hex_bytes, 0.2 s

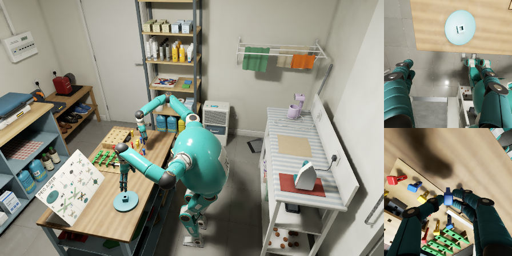R -425 1246 1611, 0 100 1, 52 1 -85, 13, tips 0 -15 145, 12 16 146, -12 14 146. L -387 1071 989, 0 100 0, 20 0 98, 126, tips 0 75 145, 12 -74 147, -12 -74 147. Base. Camera 2201, -1 58 81, 100 2 0

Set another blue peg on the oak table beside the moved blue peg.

84B86897F80C80F7B7FF1800800800800800800800800800800800800800800800000800800800800800800800800800800800800
